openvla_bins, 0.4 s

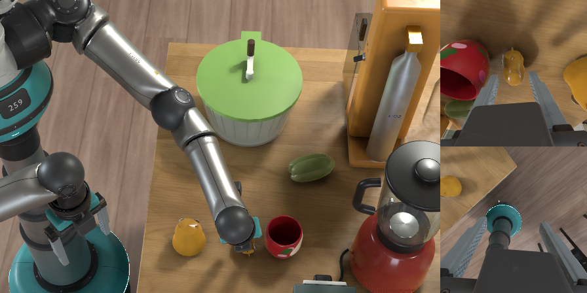R -244 174 1266, 0 58 82, -74 55 -39, 80. L 54 194 1528, 12 21 97, -98 19 8, 46. Camera 1418, 0 -58 -82

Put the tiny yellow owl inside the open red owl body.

128 128 128 128 128 128 255 131 133 152 128 129 129 147
